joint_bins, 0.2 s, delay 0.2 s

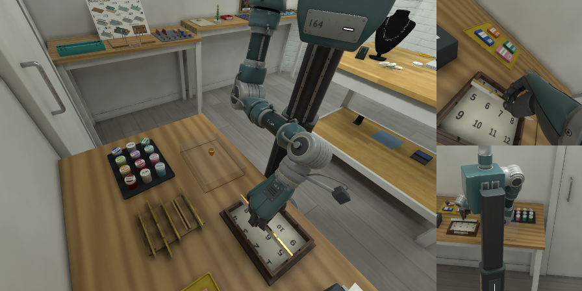R joints 15 1 -51 92 -21 -91 71, 455 73 81, -4 1 -100, 93 -37 -4, 0, tips 15 40 124, 24 54 125, 6 54 125, -10 40 61, -20 38 54. Torso joints 901. Base. Camera 735 96 586, -61 -38 -69, -56 83 4

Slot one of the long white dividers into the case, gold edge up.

127 128 128 126 128 130 129 0 128 128 128 128 128 128 128 128 128 128 128 128 128 128 128 128 128 128 128
